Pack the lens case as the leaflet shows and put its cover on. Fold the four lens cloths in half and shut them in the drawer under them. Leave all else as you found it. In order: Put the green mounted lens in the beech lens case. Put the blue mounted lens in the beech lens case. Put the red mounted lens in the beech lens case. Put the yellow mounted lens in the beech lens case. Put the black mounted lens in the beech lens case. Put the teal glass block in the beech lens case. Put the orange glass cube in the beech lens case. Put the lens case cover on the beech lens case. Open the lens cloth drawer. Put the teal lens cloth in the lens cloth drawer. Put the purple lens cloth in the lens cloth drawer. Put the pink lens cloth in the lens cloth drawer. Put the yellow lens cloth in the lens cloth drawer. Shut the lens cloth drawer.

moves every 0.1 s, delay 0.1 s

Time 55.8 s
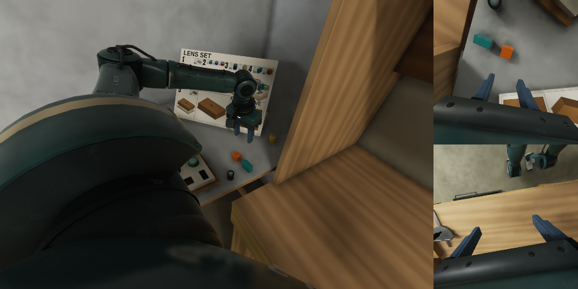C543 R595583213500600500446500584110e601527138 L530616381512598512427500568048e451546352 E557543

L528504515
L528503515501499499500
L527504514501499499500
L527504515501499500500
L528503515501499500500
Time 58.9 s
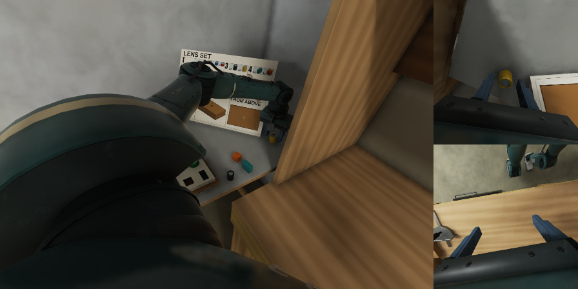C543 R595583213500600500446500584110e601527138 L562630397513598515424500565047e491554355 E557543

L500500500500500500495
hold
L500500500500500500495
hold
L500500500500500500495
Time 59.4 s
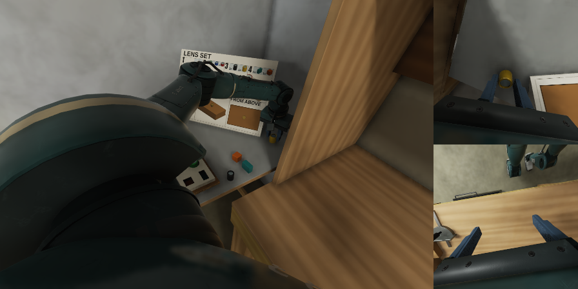C543 R595583213500600500446500584110e601527138 L562630397513598515424500565033e491554355 E557543

hold
L500500500500500500495
hold
hold
L500500500500500500505
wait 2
L499490499
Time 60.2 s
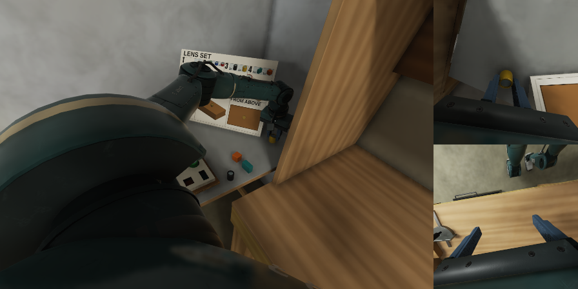C543 R595583213500600500446500584110e601527138 L562630397513598515424500565028e491554355 E557543

L498481498501500500500
L497477497
L495478495
L484485488e477489504
L471493481e462490503
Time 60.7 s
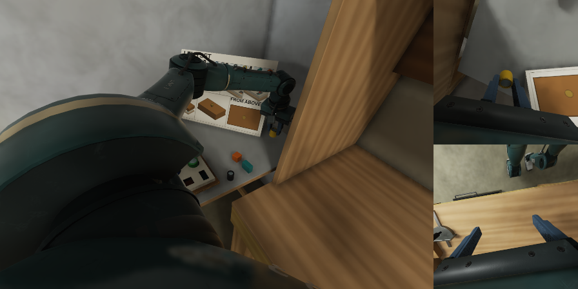C543 R595583213500600500446500584110e601527138 L559620395513598516424500565028e487550356 E557543

L465496478e458493501
L465496477
L465497477
L465496477
L465495477
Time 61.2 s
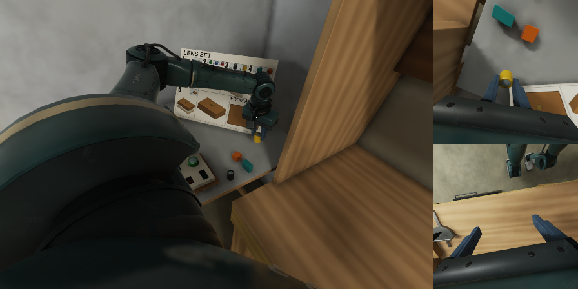C543 R595583213500600500446500584110e600527138 L540617382513598516424500565028e465546356 E557543

L466496477
L471498475
L477500472
L479500471
L479500470
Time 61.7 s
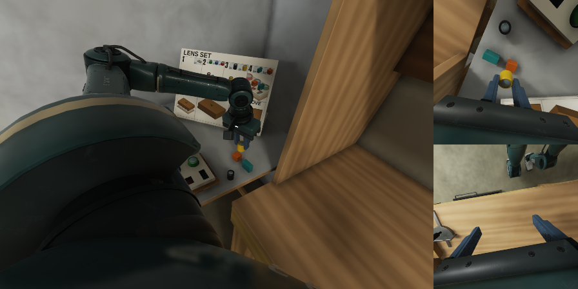C543 R595583213500600500446500584110e601527138 L524616368513598516424500565028e446545350 E557543

L479500470
L479500470
L480500471
L480500471
L479500471
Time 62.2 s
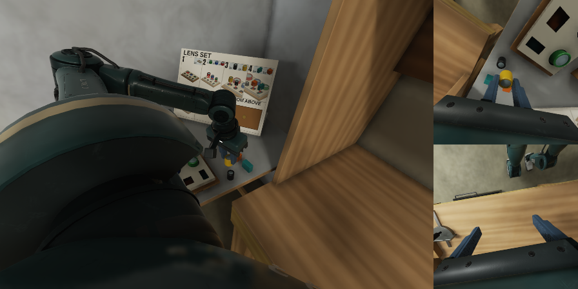C543 R595583213500600500446500584110e601527138 L513616351513598516424500565028e434544343 E557543

L481500473
Re500500499 L489500483e488501490
L497500495
L500500500
hold
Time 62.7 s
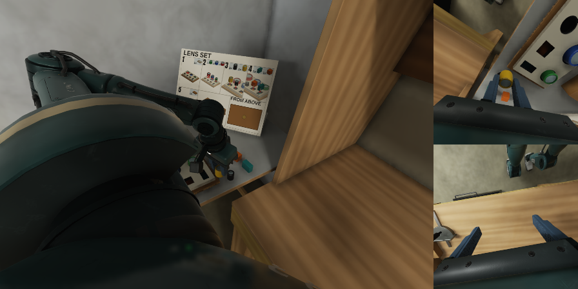C543 R595583213500600500446500584110e601527138 L507616342513598515424500565028e427544338 E557543

hold
hold
hold
L500501500
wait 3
B500500504
B500500514
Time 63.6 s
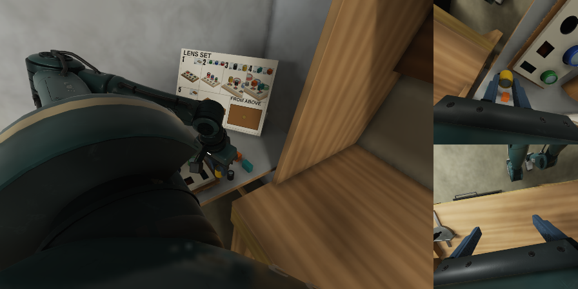C543 R595583213500600500446500584110e601527138 L506617342513598515424500565028e427544338 E557543

B500500529
B500500544
B500500556
B500500564
B500500567
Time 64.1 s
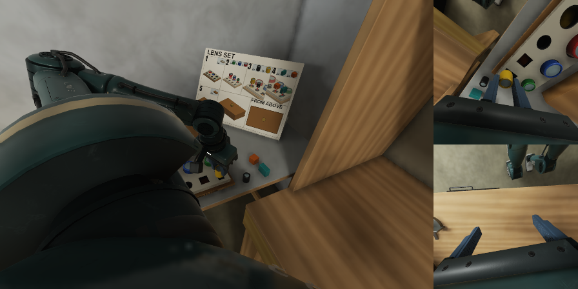C543 R595583213500600500446500584110e601527138 L506617342513598515424500565028e427544338 E557543

B500500568
B500500564
B500500557
B500500548
B500500534
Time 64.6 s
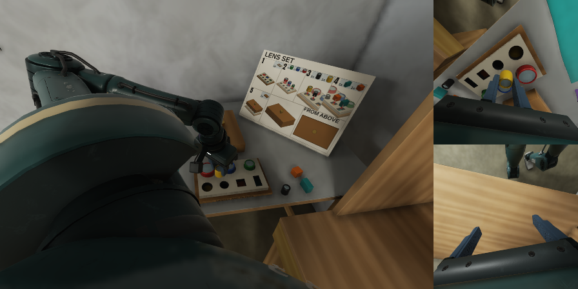C543 R595583213500600500446500584110e601527138 L506617342513598515424500565028e427544338 E557543

B500500518
hold
hold
B500500500 E499500
E485503
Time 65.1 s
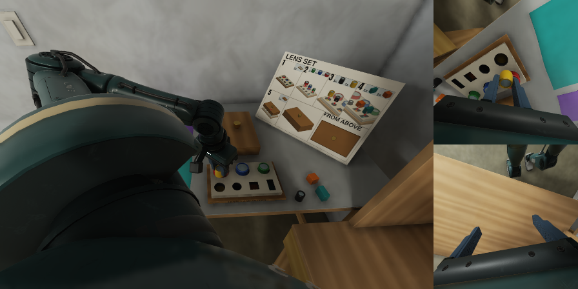C543 R595583213500600500446500584110e601527138 L506617342513598515424500565028e427544338 E557543

E461507
E441510
E439510
E458507
hold
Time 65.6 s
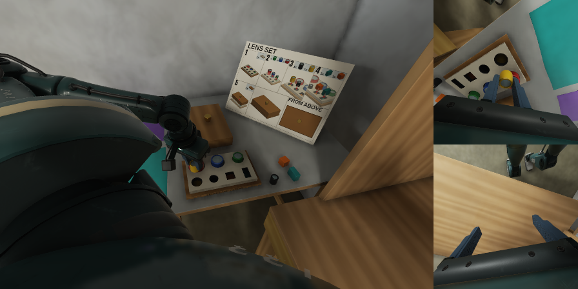C545 R596582232500600500430500571110e617526159 L483616340509598518412500548028e406543320 E546545

hold
hold
hold
hold
hold
L502502494
